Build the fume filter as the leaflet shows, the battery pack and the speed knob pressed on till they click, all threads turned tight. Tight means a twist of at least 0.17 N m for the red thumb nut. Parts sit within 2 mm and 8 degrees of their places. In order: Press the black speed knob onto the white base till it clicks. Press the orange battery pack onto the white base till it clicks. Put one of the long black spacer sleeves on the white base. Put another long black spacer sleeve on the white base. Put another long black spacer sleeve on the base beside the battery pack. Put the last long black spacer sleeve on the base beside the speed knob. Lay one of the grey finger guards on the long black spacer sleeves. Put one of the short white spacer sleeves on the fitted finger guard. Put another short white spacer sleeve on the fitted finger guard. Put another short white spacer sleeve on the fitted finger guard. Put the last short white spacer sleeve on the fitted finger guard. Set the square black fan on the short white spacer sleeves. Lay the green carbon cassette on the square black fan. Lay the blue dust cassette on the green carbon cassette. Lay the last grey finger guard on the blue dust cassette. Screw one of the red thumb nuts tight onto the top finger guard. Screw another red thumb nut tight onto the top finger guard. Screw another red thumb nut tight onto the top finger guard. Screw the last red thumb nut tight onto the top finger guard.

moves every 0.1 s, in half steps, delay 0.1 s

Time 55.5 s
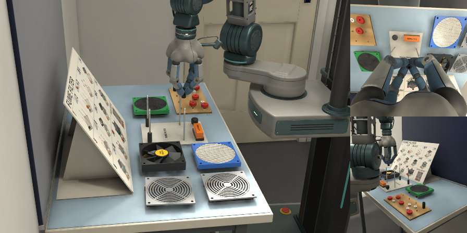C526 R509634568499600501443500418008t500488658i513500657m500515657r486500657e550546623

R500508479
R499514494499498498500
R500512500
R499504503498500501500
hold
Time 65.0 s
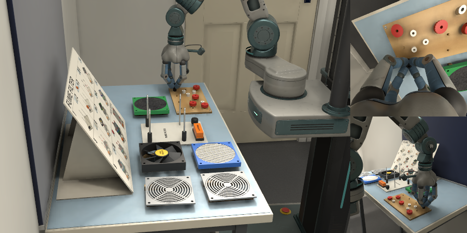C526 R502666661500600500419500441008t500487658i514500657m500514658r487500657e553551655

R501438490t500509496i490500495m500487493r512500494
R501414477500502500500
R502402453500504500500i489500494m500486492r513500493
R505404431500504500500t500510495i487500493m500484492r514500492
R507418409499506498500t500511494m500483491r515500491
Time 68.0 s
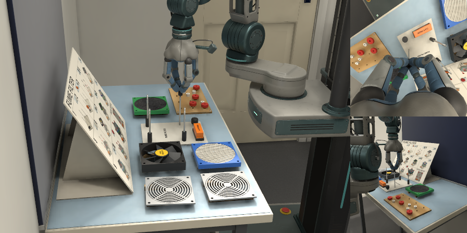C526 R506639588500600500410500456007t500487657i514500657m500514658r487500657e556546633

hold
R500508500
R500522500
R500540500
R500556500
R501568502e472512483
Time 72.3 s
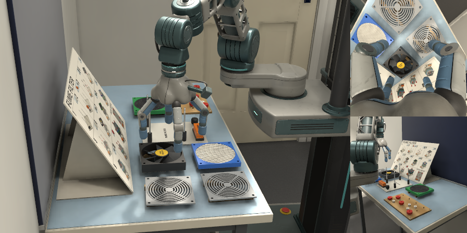C526 R501642510501600501401501485132t500425657i575500658m500575657r424500657e533561575

R492588415497510502500
R493572438497508502500
R495548462
R497524483
R499508494
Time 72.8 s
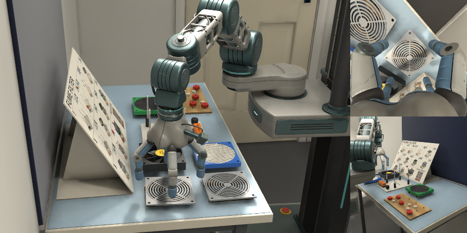C526 R499660492501600500400501491132t500425657i575500658m500575657r424500657e530575555

hold
hold
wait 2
R499498503
hold
hold
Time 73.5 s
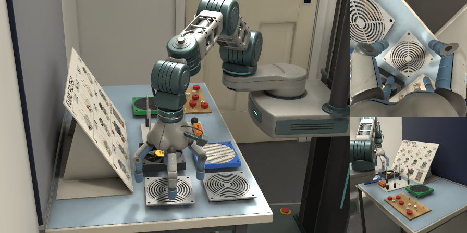C526 R499660492500600500400500491132t500425657i575500658m500575657r424500657e530575555

hold
R500512500
R498526501501502502500
R498538501
R500540500500500500500
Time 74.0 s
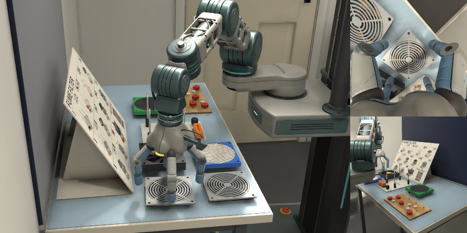C526 R499664492499600500400499492132t500425657i575500658m500575657r424500657e530576554

R500532500
R500520500
hold
hold
hold
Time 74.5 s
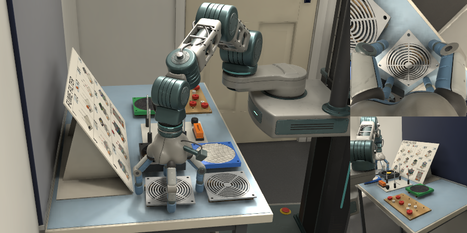C526 R499670492500600500400500492132t500425657i575500658m500575657r424500657e529579553

Rt500506500i496500500m500494500r505500500
R500500500
Rt500506500i496500500r505500500
Rt500506500i496500500m500494500r505500500
Rt500506500i495500500m500494500r505500500
Rt500506500m500494500r505500500
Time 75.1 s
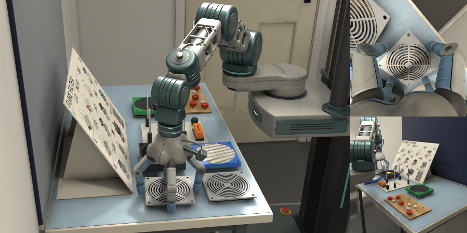C526 R499670492500600500400500492118t500432657i571500658m500569657r430500657e529579553

Rt500500501i495500500m500499500r505500500
Rt500502500i499500500m500497500r502500500
Rt500508500i491500500m500489500r510500500
Rt500514499i483500500m500480500r518500500
Rt500517499i477500499m500475499r524500499
Rm500475499
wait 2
R500484500
R499462503e503490514
R499430514
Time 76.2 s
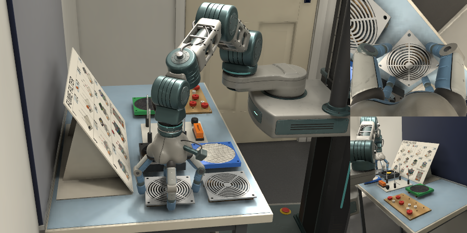C526 R499669492500600500400500492114t500435657i567500658m500568657r434500657e529578553

R499406530
R498394554
R498400579
R496420603502498499500
R494442618
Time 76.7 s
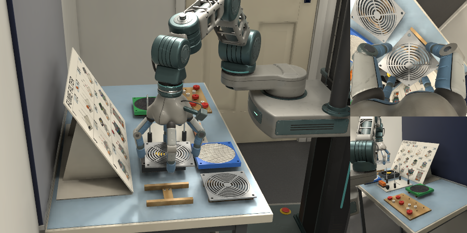C526 R498646503499600500400499492114t500435657i567500658m500568657r434500657e531566566

R492468626502498499500
R494488629502498499500
R495498631502498499500
R494500629
R494500629502498499500
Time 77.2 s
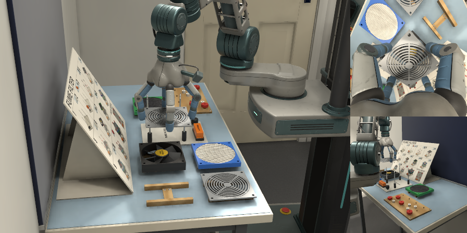C526 R497638536499600500401499490114t500435657i567500658m500568657r434500657e536553594

R493500627
R493500616
R494500600502498499500
R496502571
R499504544
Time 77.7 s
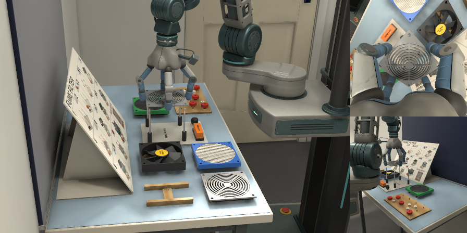C526 R495638568499600500401499488114t500435657i567500658m500568657r434500657e543548616

R499514519
R500522504
R500518500
hold
R500500500
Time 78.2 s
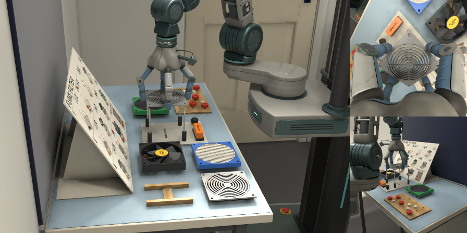C526 R495641573500600501401500488114t500435657i567500658m500568657r434500657e544548619

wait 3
R500502500499500498500
R502504499e496506505
R500508500
R501512502
R500514500
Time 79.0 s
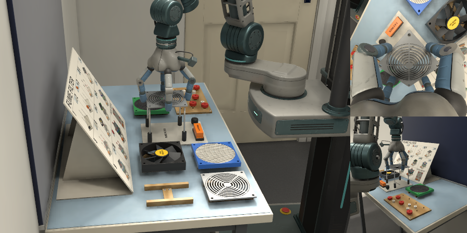C526 R495642573500600500401500488114t500435657i567500658m500568657r434500657e543549619

R500510500
R500504500i478501499r522501499
Ri478501499r522501499
Ri478501499m501475499r522501499
R500500500i478501499m501475499r522501499
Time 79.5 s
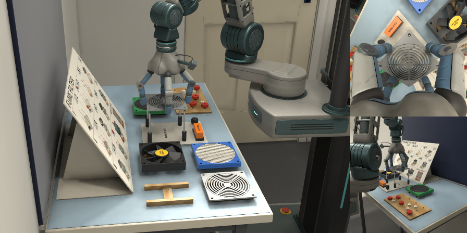C526 R495645573500600500401500488114t500435657i567500658m500568657r434500657e542549619

R500502500i478501499m501475499r522501499
R500510500i478501499m501476499r522501499
R500520500i478501499m501476499r522501499
R500540500i478502499r522502499
R501558502i478502499m501475499r522502499
R501566502i478502499m501475499r522502499
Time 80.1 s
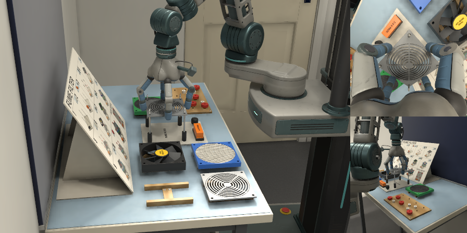C526 R495651573500600500401500488114t500435657i567500658m500568657r434500657e541550617

R500564500i478502499m501475499r522502499
R500548500i478502499m501476499r522502499
R500530500t500511500i483501500m501482500r517501500
R501512502t500504500i494500500m500494500r506500500
Rt500499500i501500500m500501500r499500500
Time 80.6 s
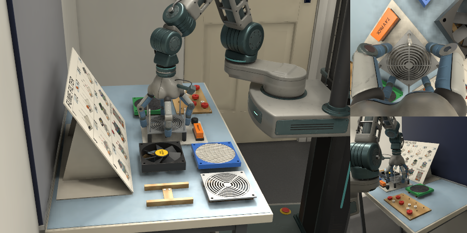C526 R495664573500600500401500488115t500434657i567500658m500568657r433500657e536553612

Rt500497500i503500500m500503500r497500500
Rt500495500i505500500m500505500r495500500
Rt500490500i510500500m500509500r491500500
Rt500492500i507500500m500506500r493500500
Rt500495500i503500500m500503500r496500500
hold
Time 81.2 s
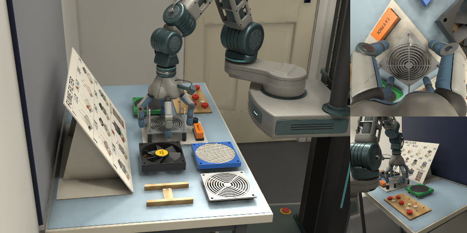C526 R495664573500600500401500488129t500426657i574500658m500575657r427500657e536553612

Rt500501500m500499500
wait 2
R500482500
R500460500t500507500i494500500m500493500r506500500
R502428503500498500500t500513500i488500500m500487500r512500500
R502404512500494500500t500513500i488500500m500487500r512500500
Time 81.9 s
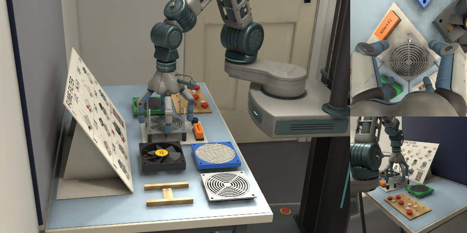C526 R495658573500600500401500488126t500428657i573500658m500573657r427500657e537552614

R509398536500482500500t500513500i488500500m500487500r512500500
R516410562500470500500t500513500i488500500m500488500r512500500
R525442594500454500500t500512500i488500500m500488500r512500500
R530472616502442499500t500512500i488500500m500488500r512500500
R532490628502436499500t500512500i488500500m500488500r512500500
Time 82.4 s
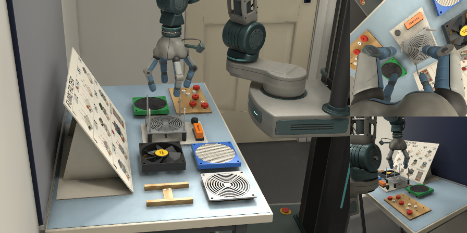C526 R499637589499600499408499461087t500448657i555500658m500554657r445500658e551546629

R532498628502436499500t500512500i488500500m500488500r512500500
R535508629502436499500t500512500i488500500m500488500r512500500
R534518627502436499500t500512500i487500500m500488500r512500500
R531542622502438499500t500512500i487500500m500488500r512500500
R529568614502442499500t500512500i487500500m500488500r512500500
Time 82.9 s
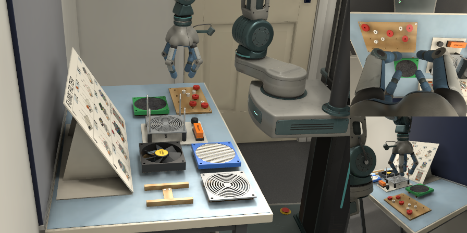C526 R508639623500600499445499416052t500466657i538500658m500538657r462500658e569545646

R525586603502448499500t500510500i487500500m500488500r512500500
R523590590503454501500t500505500i489500500m500489500r512500500
R519576567503466501500t500503500i494500500m500495500r506500500
R513552543501478502500t500501500i498500500
R504526520501488502500t500505499i494500498m500495498r505500498
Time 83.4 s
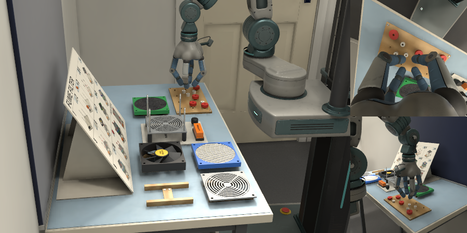C526 R514660647501600500483500402027t500477657i523500658m500523657r476500658e568546651

R501508506t500501500i498500500m500499500r501500500
Rt500504498i491500497m500492497r509500497
Rt500498501i501500501m500500501r500500501
hold
Ri504500501
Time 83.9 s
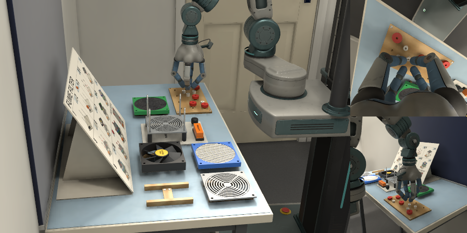C526 R514662648500600500486500401019t500481656i518500656m500519656r482500656e566546651

Rt500499500
Rr499500500
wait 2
R500512500
R500522500e484508504
R500532500e478512505
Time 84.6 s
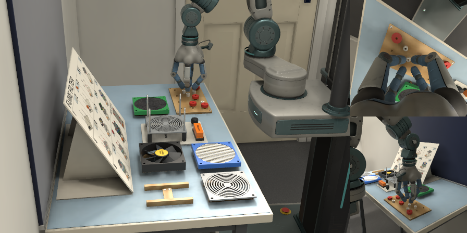C526 R514663648500600500486500401024t500479657i521500657m500521657r478500658e565546651

R500534500e476514502
R499528498
R497516499
R501506502
R501506502
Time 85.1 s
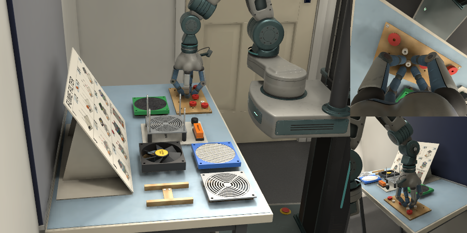C526 R514669648500600500486500401023t500479657i521500657m500521657r479500657e560549652

Rm500501500
Rt500504500i496500500m500495500r505500500
hold
Rt500504500
Rt500504500i496500500m500495500r505500500
Rt500504500i496500500m500495500r505500500
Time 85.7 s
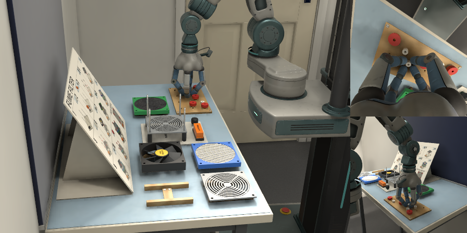C526 R514669648499600500486500401016t500482657i518500657m500517657r483500657e560549652

Rt500504500i496500500
Rt500502500i496500500m500498500r505500500
Ri499500499m500498499r502500499
Rt500504498i494500497m500493497r506500497
Rt500506497i491500495m500490495r509500495
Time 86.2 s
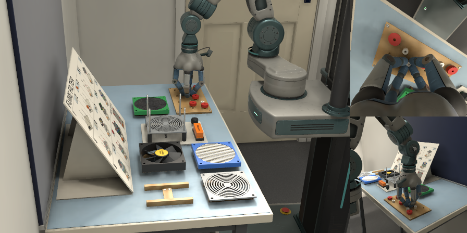C526 R514669648499600500486500401010t500485658i515500657m500514658r486500658e561549652

hold
Ri492500496
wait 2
R501488497
R499466489
R489430467
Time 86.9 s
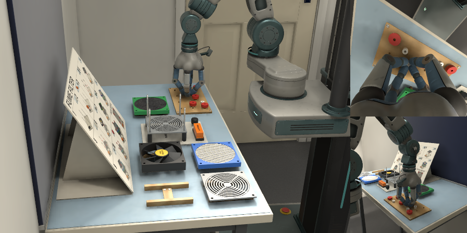C526 R514669648500600500486500401008t500486657i514500657m500513657r487500657e561549652

R481406444
R471398422
R467402408
R465408400
R463414397
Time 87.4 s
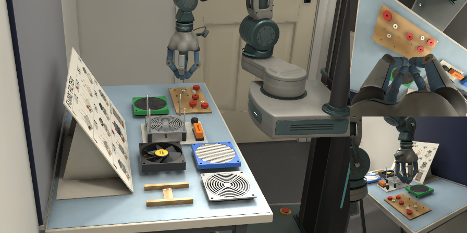C526 R508643630499600500486500401008t500486657i514500657m500513657r487500657e570546649

R460434387
R458458379
R455480374
R455494374
R457500373
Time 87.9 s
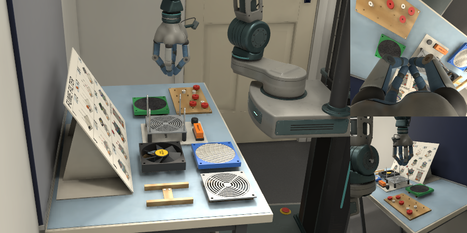C526 R497631599500600500486500401008t500486657i514500657m500513657r487500657e557546638

R458500375
R457500377e433524421
R458504384
R467518404
R474532425
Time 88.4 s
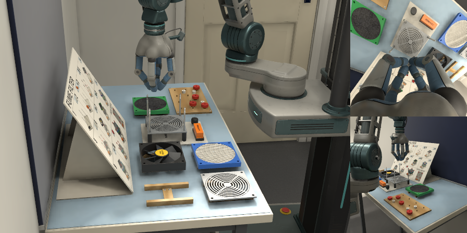C526 R486631567500600500486501401008t500486657i514500657m500513657r487500657e539551617

R485540456
R492538482
R498524497
hold
hold
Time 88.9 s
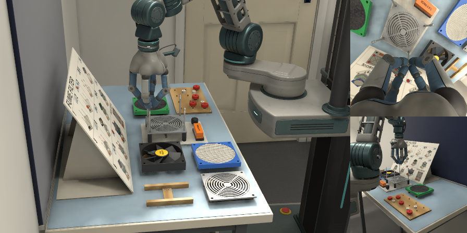C526 R483640558500600500486500401008t500486657i514500657m500513657r487500657e532555607

hold
R501502502
R501504502
R501508502
R500512500
R502512499
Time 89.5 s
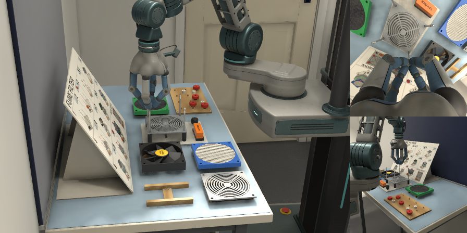C526 R483641559500600500486500401008t500486657i514500657m500513657r487500657e532555608

R502510499
hold
hold
hold
R500510500
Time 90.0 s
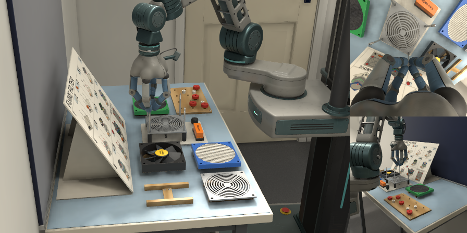C526 R483643559500600500486500401008t500486657i514500657m500513657r487500657e532556607

R500522500
R500540500
R500554500
R501562502
R501560502
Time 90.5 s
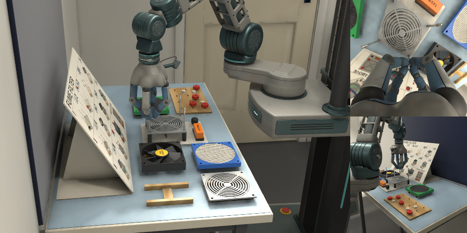C526 R483649559500600500486500401008t500486657i514500657m500513657r487500657e530558605

R500546500
R500528500t500504498i495500498m500494497r506500497
R501512502t500501499i498500499m500498499r502500499
Rt500499500i501500500m500501500r499500500
R500500500t500497500i503500500m500503500r497500500
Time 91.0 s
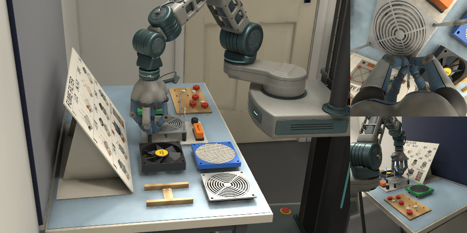C526 R483661559500600500486500401009t500486657i515500657m500514657r487500657e528560603

Rt500495500i505500500m500505500r495500500
Rt500493500i507500500m500507500r493500500
Rt500493500
Rt500496501
Rm500501500
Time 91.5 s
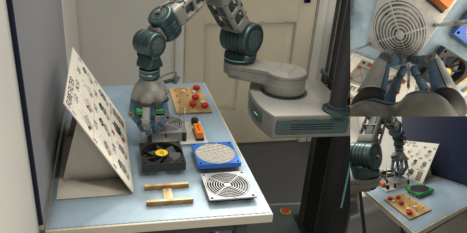C526 R483661559500600500486500401023t500479657i521500657m500520657r480500657e528560603

Rt500499501
Rt500502499i495500499m500495498r505500498
Rt500501500i499500500m500499500r501500500
Rm500501500r499500500
R500498500r498500501
R500484500i501500501
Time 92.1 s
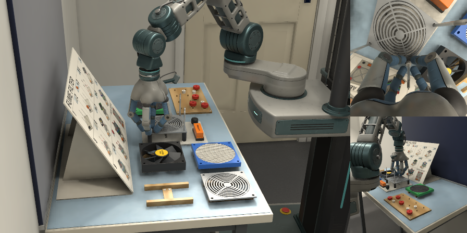C526 R483661559500600500486500401022t500479657i520500657m500520657r480500657e528560603

R500466500
R500436500
R500412500
R501408502
R501420502i499500500m500499500r501500500
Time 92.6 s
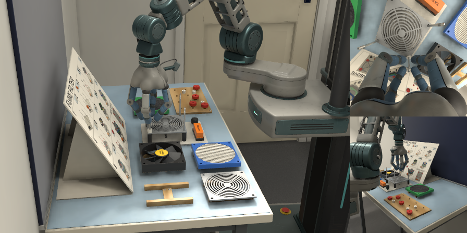C526 R483648559500600500486500401024t500478657i522500658m500522657r479500658e531556606

R502448508502502499500t500504499i494500498m500495498r506500498
R506474519502504499500t500501500i499500500m500499500r501500500
R512492546499510498500t500503499i495500498m500496498r505500498
R519498572499516498500t500499501i501500501m500501501r499500501
R527500597500520500500e542486571
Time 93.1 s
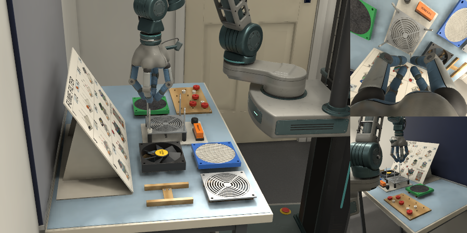C526 R484636563500600500482500402020t500481657i519500657m500519657r481500657e535552612

R532500611500522500500i502500501m500501501r498500501
R535500620500524500500
R535500620502524499500
R534500618502524499500
R532498619501526497500
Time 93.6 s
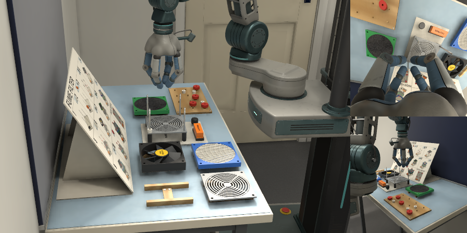C526 R493636593499600500463500407021t500480658i519500658m500520657r481500658e549548632

R532500619501526497500
R534502618502524499500
R534512618500524500500
R533526617500524500500
R529550610502522499500
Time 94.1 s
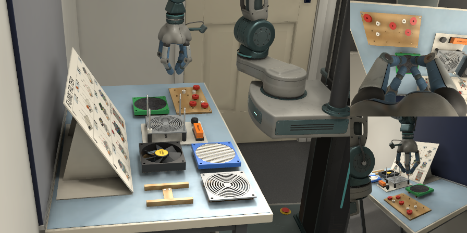C526 R502637625500600499442499418021t500480658i520500658m500520657r481500658e566546646

R528570599502520499500
R525584591502520499500
R522586581500518500500
R517568559501512502500
R511546537503508501500
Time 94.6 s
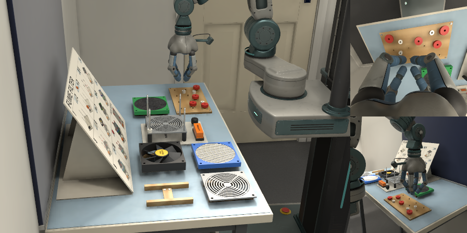C526 R509656651501600499428500431021t500480658i520500658m500520657r480500658e566547652

R505522518e492506511
hold
hold
hold
hold
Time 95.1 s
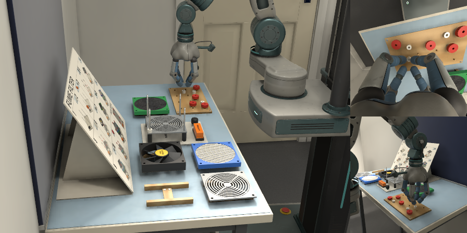C526 R510662656500600500425500433021t500480658i520500658m500520657r480500658e564548654

hold
R500510500
R500522500498500501500
R500532500
R500534500
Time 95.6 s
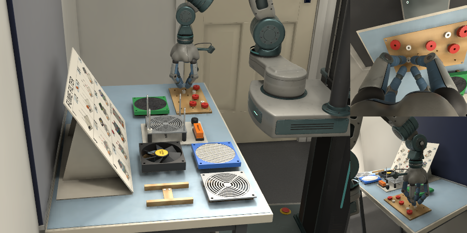C526 R510664656500600500426500433021t500480658i520500658m500520657r480500658e562548654

R499528498
R500516500
R500506500
Rt500505500i495500500m500496500r505500500
hold
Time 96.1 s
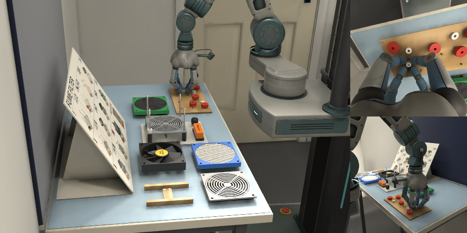C526 R510669656500600500425500433021t500480657i519500657m500520657r481500657e558550654

Rt500505500i495500500m500496500r505500500
Rt500505500i495500500m500496500r505500500
Rt500505500i495500500m500496500r505500500
Rt500503500i500500499m500498500r500500499
Rt500503498i495500497m500496497r505500497
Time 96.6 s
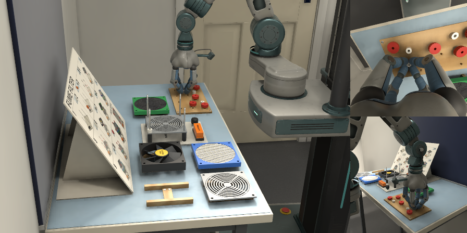C526 R510669656500600500425500433010t500486658i515500658m500516658r486500658e558550654

Rt500505496i490500494m500491494r510500494
Rm500490495
Rm500491496
hold
Rm500492496r508500496
hold
R499494498
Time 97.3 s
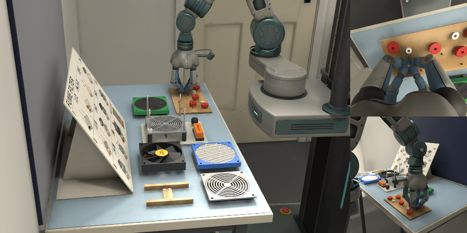C526 R510669656500600500425500433008t500487657i514500657m500514657r486500657e558550654

R497478495
R491448480
R482416455
R472398433
R465398416
